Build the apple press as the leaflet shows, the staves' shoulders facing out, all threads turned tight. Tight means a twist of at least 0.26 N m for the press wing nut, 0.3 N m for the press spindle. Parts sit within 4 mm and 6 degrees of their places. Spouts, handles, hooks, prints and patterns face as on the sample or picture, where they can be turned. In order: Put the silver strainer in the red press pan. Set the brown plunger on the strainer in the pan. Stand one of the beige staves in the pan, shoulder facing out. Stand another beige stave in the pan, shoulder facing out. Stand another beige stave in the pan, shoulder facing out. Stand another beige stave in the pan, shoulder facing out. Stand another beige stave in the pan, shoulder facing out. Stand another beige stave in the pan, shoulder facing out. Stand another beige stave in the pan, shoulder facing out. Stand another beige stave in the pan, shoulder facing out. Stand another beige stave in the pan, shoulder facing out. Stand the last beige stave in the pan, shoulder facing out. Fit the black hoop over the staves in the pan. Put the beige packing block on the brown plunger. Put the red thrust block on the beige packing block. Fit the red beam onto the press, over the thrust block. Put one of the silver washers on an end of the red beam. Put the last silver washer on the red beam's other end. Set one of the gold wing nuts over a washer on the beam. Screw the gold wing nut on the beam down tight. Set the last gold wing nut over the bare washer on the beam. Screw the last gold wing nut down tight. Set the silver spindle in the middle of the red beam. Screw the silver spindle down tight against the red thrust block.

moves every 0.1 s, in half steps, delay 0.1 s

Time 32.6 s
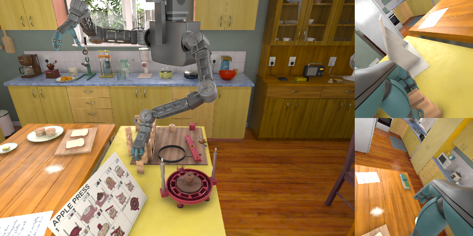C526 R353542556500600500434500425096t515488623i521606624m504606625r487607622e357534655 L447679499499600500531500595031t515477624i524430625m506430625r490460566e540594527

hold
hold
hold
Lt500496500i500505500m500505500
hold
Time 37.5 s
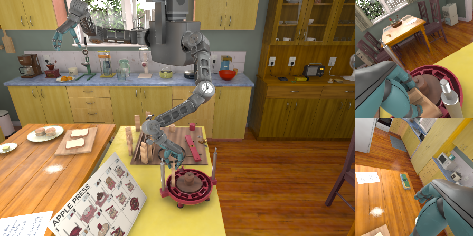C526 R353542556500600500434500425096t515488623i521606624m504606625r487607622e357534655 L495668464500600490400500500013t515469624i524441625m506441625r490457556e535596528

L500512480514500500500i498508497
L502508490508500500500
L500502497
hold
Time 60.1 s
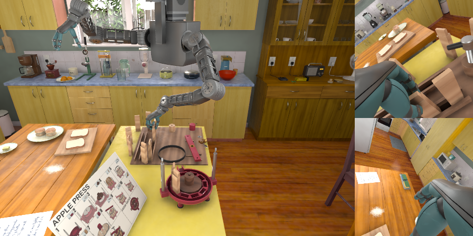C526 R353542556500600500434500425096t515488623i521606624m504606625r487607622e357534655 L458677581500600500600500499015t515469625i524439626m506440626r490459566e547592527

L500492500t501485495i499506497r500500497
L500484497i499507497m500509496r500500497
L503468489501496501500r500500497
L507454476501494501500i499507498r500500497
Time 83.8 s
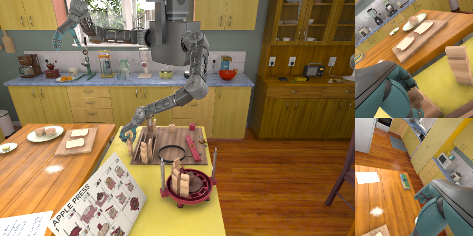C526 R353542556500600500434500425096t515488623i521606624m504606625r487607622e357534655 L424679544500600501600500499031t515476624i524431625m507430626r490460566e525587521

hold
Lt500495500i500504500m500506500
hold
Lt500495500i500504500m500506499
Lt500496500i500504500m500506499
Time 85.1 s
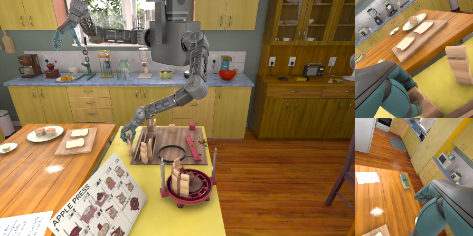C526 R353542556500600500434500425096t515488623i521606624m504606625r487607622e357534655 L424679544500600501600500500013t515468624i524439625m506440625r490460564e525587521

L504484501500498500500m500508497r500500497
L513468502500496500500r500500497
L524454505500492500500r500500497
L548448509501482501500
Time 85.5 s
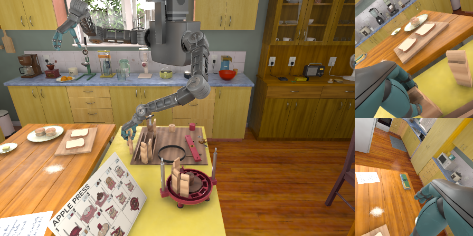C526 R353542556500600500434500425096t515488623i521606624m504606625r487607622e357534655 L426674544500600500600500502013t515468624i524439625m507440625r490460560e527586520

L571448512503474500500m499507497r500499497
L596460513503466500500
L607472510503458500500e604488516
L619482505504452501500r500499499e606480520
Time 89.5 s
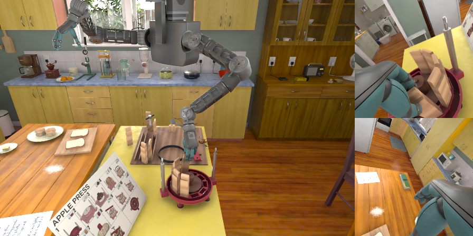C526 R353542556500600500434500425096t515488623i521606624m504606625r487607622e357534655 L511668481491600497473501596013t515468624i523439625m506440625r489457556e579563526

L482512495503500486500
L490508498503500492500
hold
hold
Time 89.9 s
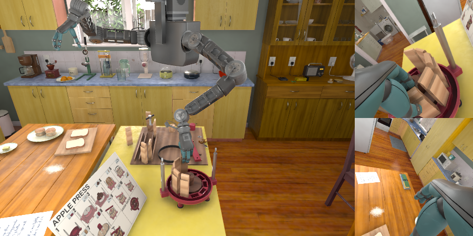C526 R353542556500600500434500425096t515488623i521606624m504606625r487607622e357534655 L508670481499600499473500596013t514468624i523439625m506440625r489457556e574569525

L499502501
Lt500490497i500504499m500506498
Lt500497499i500501499m500502499
Lt500501500i500499500m500499500
Lt500503500i500497500m500497500
Lt500504500i500496500m500496500
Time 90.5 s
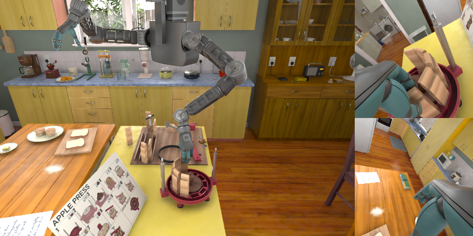C526 R353542556500600500434500425096t515488623i521606624m504606625r487607622e357534655 L508670481499600499473500596015t514469624i524438625m506439625r489457556e574569525

Lt500503500
Li500499500m500497500r500501503
Lr500501505
Li500500501r501501505
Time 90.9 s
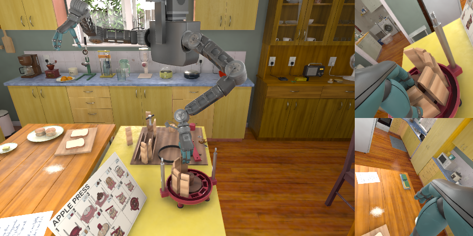C526 R353542556500600500434500425096t515488623i521606624m504606625r487607622e357534655 L508670481499600499473500596022t514472624i524435625m506435625r489458556e574569525

L500492500r501501506
L500480500t501500500r500501505
L501464499r500501504
L500450500t500504500i500496500m500496500
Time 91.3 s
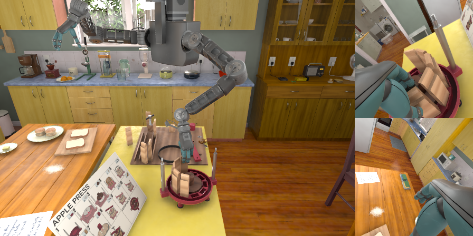C526 R353542556500600500434500425096t515488623i521606624m504606625r487607622e357534655 L508668481499600499473500596023t515473624i524435626m506434625r490459564e575568525

L496434504500502500500
L490426510500508500500t500503500
L477430525501522499500
L457442542501536499500
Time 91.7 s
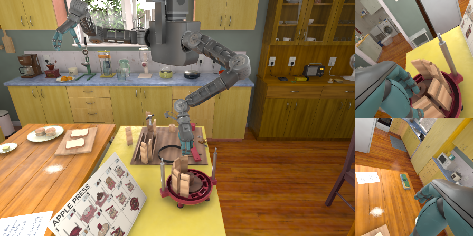C526 R353542556500600500434500425096t515488623i521606624m504606625r487607622e357534655 L507655482499600499476501597030t515476624i524431626m506430625r490460566e579560525

L438464563500552500500
L424484577500564500500
L415500588501572499500
L407508590503578500500
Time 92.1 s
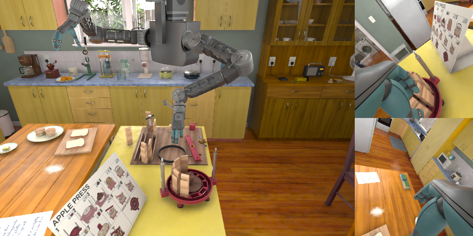C526 R353542556500600500434500425096t515488623i521606624m504606625r487607622e357534655 L495646494499600499512501599031t515476624i524431626m506430625r490460566e581557525

L407512593501580501500e475528491
L408510592500580500500
L408508589500578500500
L408510589501576501500
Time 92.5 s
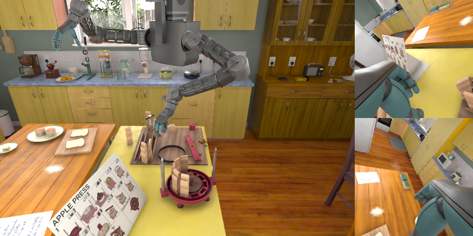C526 R353542556500600500434500425096t515488623i521606624m504606625r487607622e357534655 L475648514500600500565500576031t515476624i524431626m506430625r490460566e576563524

L409512591501576501500
L407510590500578500500e427536476
L407510590500580500500e411528472
L407508590500580500500
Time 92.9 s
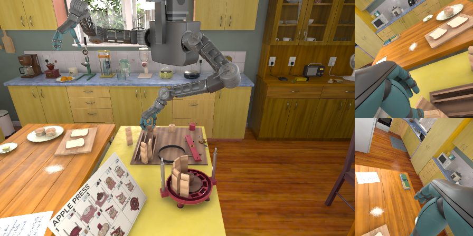C526 R353542556500600500434500425096t515488623i521606624m504606625r487607622e357534655 L455650534500600500596500528031t515476624i524431626m506430625r490460566e563572520

L410508591500578500500
L410510588500576500500
L411510586500576500500
L411514586500574500500
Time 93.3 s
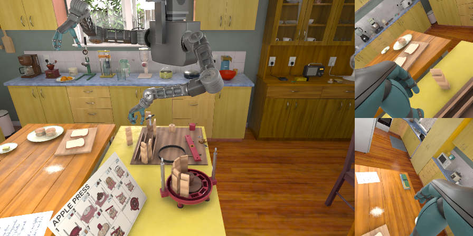C526 R353542556500600500434500425096t515488623i521606624m504606625r487607622e357534655 L436652553500600500596500471031t515476624i524431626m506430625r490460566e539577515

L421526577500566500500
L437540564500556500500
L458552543501540501500
L476558526501524501500
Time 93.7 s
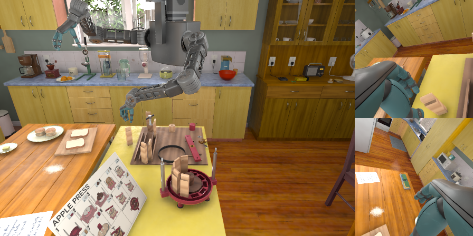C526 R353542556500600500434500425096t515488623i521606624m504606625r487607622e357534655 L419657570500600500570499429031t515476624i524431626m506430625r490460566e512579518

L490550513500510500500e474520522
L497532506
L499514499
L501506499500500500500
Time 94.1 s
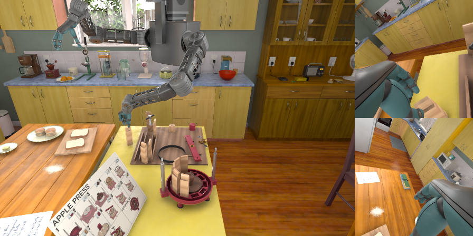C526 R353542556500600500434500425096t515488623i521606624m504606625r487607622e357534655 L415667574500600500562500422031t515476624i524431626m506430625r490460566e505583523

L500500500
hold
L500500500
L501510501
L506524503
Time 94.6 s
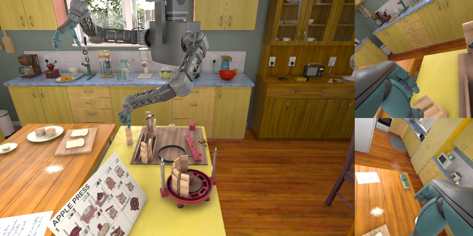C526 R353542556500600500434500425096t515488623i521606624m504606625r487607622e357534655 L415668574500600500562500422031t515476624i524431626m506430625r490460566e505584523

L507540504
L504548501500498500500
L501538501
L500524500
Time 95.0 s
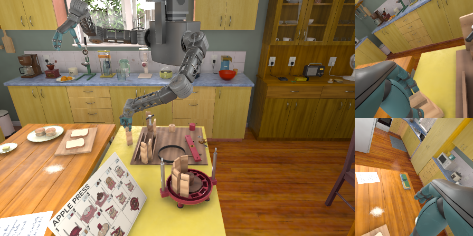C526 R353542556500600500434500425096t515488623i521606624m504606625r487607622e357534655 L416676574500600500562500422031t515476624i524431626m506430625r490460566e505588526

hold
hold
L500500500
hold
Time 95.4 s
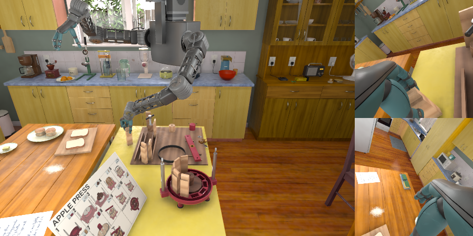C526 R353542556500600500434500425096t515488623i521606624m504606625r487607622e357534655 L416679574500600500563500422031t515476624i524431626m506430625r490460566e505589528

Lt500494500i500507500m500505500
hold
Lt500494500i500507500m500505500
Lt500495500i500507500m500505500
Lt500496500i500507500m500505500
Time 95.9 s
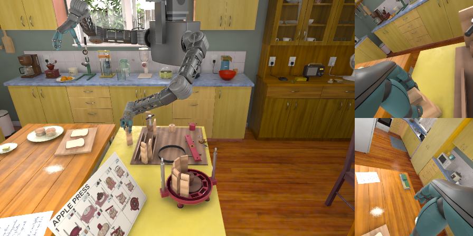C526 R353542556500600500434500425096t515488623i521606624m504606625r487607622e357534655 L416679574500600500563500422018t515470624i524438626m506436625r490460566e505589528

Lt500501500i500502499m500505500
Lm500506500
Lt501494498i499505498m500501499
Lt501487497i499508498m500502498r500500498
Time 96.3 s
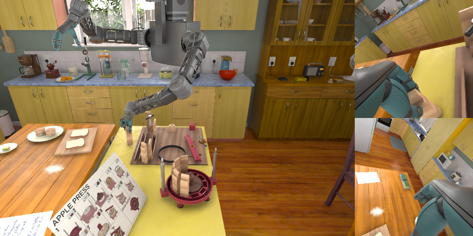C526 R353542556500600500434500425096t515488623i521606624m504606625r487607622e357534655 L416679574500600500563500422016t515472625i524441625m506441626r490460566e505589528

Lt502482495i498509498m500504497r500500497
Lt502482495i498510497m500506497r500500497
L501494499t502484495r500500497
L507486496500496500500r500500497
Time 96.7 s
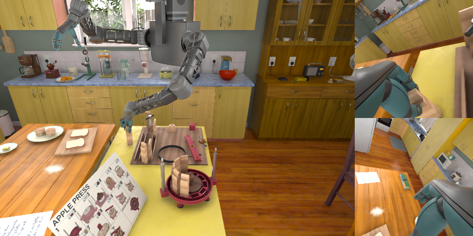C526 R353542556500600500434500425096t515488623i521606624m504606625r487607622e357534655 L416679574500600500563500422013t514469624i524442626m507440625r490460563e505589528

L521472488501488501500r500500497
L541460477503480500500
L567454463503468497500r500499497e580464453
L586456456503458497500
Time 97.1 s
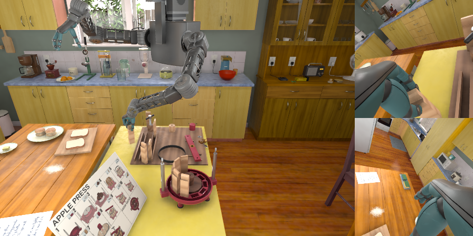C526 R353542556500600500434500425096t515488623i521606624m504606625r487607622e357534655 L423672571500600501571501430013t514469624i524442626m507440625r490460559e511586523

L600466453503452497500
L604476455506450497500t503484496r500499499
L608482454506450497500
L612486452504448499500
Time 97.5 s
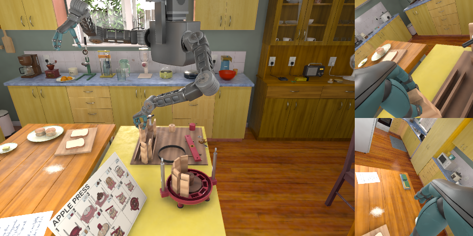C526 R353542556500600500434500425096t515488623i521606624m504606625r487607622e357534655 L444665560501600504591501459013t514469625i524442626m507440625r490458557e538580517

L615490452504446499500r500499499
L614490451504446499500
L610488449504448499500
L607488449504450499500
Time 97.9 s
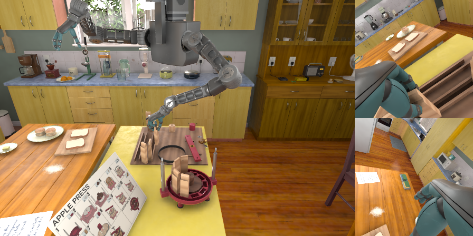C526 R353542556500600500434500425096t515488623i521606624m504606625r487607622e357534655 L468663550500600507600501498013t514469625i524442626m507440625r490457556e567573523

L606490445504450499500
L606490442503448500500
L600488439504448501500
L594488434504448501500t504484495i498511496m499506498
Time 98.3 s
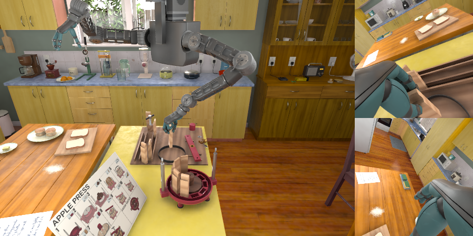C526 R353542556500600500434500425096t515488623i521606624m504606625r487607622e357534655 L491660538497599510594500535013t514469625i524442626m507440625r490457556e585558529

L590488426504446501500
L589488419503446503500
L583488411503446503500
L576488401503446503500
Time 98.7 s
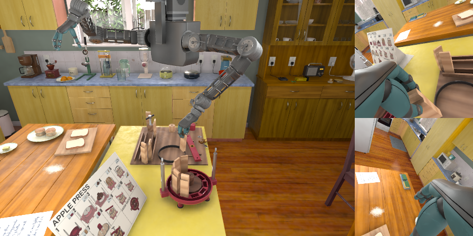C526 R353542556500600500434500425096t515488623i521606624m504606625r487607622e357534655 L510658522491599510574500568013t515469625i525442626m506440625r490457556e590541531

L567488396503448503500
L557488392501450504500
L541492393501458504500
L526498397501466501500
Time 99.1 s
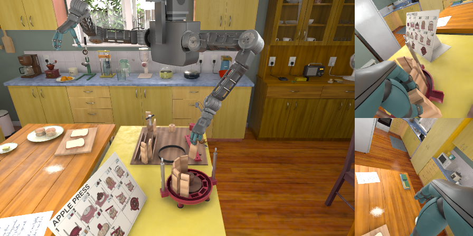C526 R353542556500600500434500425096t515488623i521606624m504606625r487607622e357534655 L524655499485599508543499590013t515469625i525442626m506440625r490457556e590533532

L508506414500480500500
L494510433500490500500
L489510455
L492506472
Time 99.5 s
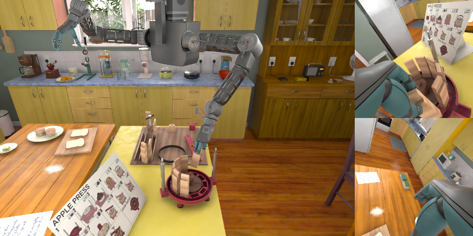C526 R353542556500600500434500425096t515488623i521606624m504606625r487607622e357534655 L525657482483598507531499595013t515469625i525442626m506440625r490457556e589538531

L496502487
hold
hold
hold
L500510500501494501500
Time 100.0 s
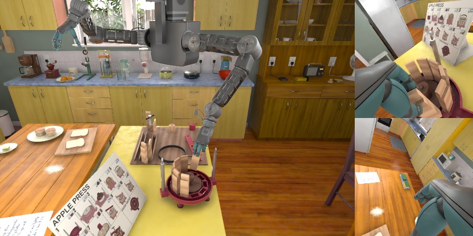C526 R353542556500600500434500425096t515488623i521606624m504606625r487607622e357534655 L524657479484598506531499595013t515469625i525442626m506440625r490457556e589540530

L500518500501488501500
L500522500503486503500
L500520497503488503500
L500520497t504484495i496512496m500505498
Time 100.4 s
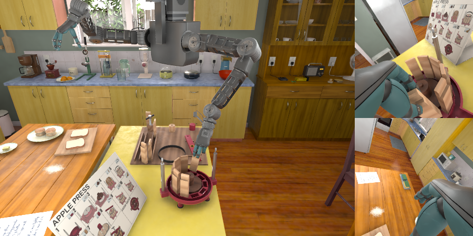C526 R353542556500600500434500425096t515488623i521606624m504606625r487607622e357534655 L524661479482598507524498597013t515469625i525442626m506440625r490457556e589543530

L500520500500498500500
L500518500
L500514500
L503508500
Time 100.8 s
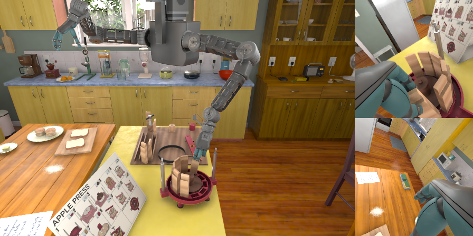C526 R353542556500600500434500425096t515488623i521606624m504606625r487607622e357534655 L524665479481598507521497598013t515469625i523442626m506440625r490457556e588547530

L506506500
L507504499
L506502497
L497502500497500494500
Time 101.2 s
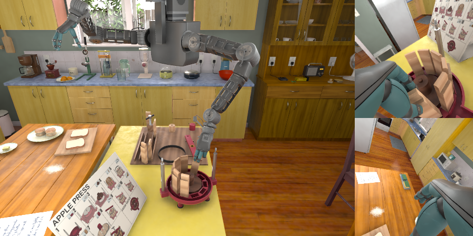C526 R353542556500600500434500425096t515488623i521606624m504606625r487607622e357534655 L525666479481598507522498598013t515469625i523442626m506440625r490457556e588548530

L487506504496500490500
L482510507495500486500
L482510507495500483500
L479512507496500484500
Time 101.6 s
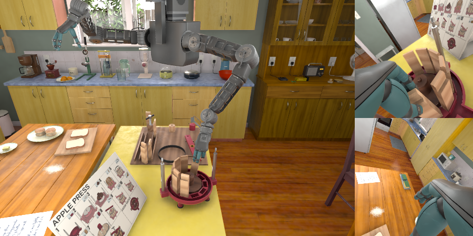C526 R353542556500600500434500425096t515488623i521606624m504606625r487607622e357534655 L523668479487599504521499598013t515469625i523442626m506440625r490457556e587551530

L480514505497500486500
L490510504497500491500t502484495m500504498
L497504503499500496500
hold
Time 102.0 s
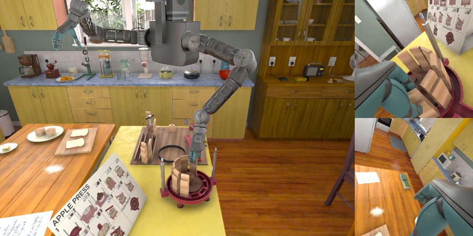C526 R353542556500600500434500425096t515488623i521606624m504606625r487607622e357534655 L520670480497600501521499598013t515469625i523442626m506440625r490457556e585556529

L500502500
hold
Lt502488497i499509497m499503499
Lt501496499i500503499m500501500
Lt500501500i500499500m500499500
Lt500503500i499497500m500497500
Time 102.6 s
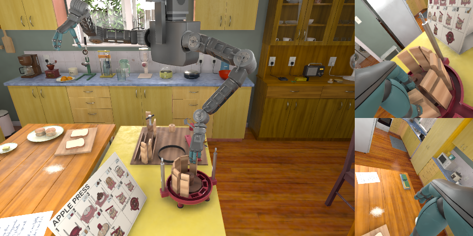C526 R353542556500600500434500425096t515488623i521606624m504606625r487607622e357534655 L520670480498600501521499598014t514470625i524442626m506440625r490457556e585556529

Lt500505500i500495500m500495500
Li500491499m500494500r500502504
L500500500t501500499i500494499m500497500r500503506
Lr500502507
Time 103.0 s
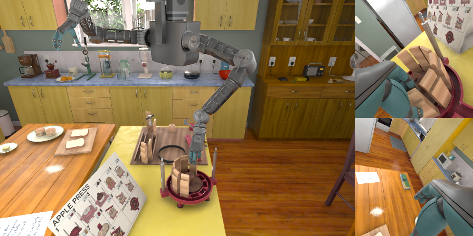C526 R353542556500600500434500425096t515488623i521606624m504606625r487607622e357534655 L520670480498600501521499598024t514474625i523436626m506435625r490458557e585556529

Li500501500r500501506
L500492500t500499500i500501500r500500504
L500482500
L501464499
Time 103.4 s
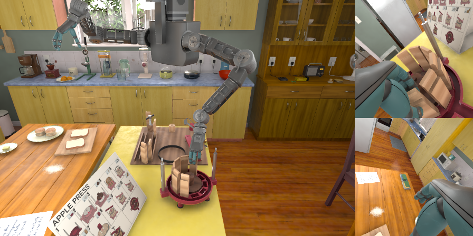C526 R353542556500600500434500425096t515488623i521606624m504606625r487607622e357534655 L520670480498600501521499598024t515473624i523434625m506434625r490460565e585556529

L500450500t500504500i500496500m500496500
L496438504500506500500
L489434511500516500500
L471442525500534500500
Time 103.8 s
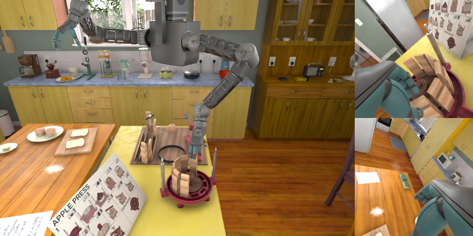C526 R353542556500600500434500425096t515488623i521606624m504606625r487607622e357534655 L520660480498600501523499597029t515475624i523431625m506431625r490460566e587548529

L453454540500554500500
L438472554500572500500
L434488558500580500500
L443498553500570500500
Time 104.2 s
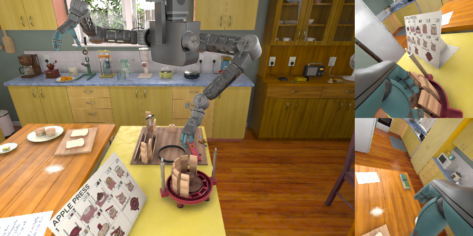C526 R353542556500600500434500425096t515488623i521606624m504606625r487607622e357534655 L511649488499600501557500582031t515476624i523430625m506430625r490460566e589539530

L455500543500556500500
L464504538500550500500
L465504536500548500500
L467504538500546500500
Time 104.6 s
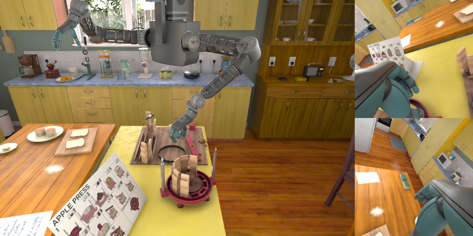C526 R353542556500600500434500425096t515488623i521606624m504606625r487607622e357534655 L500649498499600502587500549031t515476624i523430625m506430625r490460566e588542530

L467504538500546500500
L467504538500546500500
L465504542500552500500
L460504553500564500500
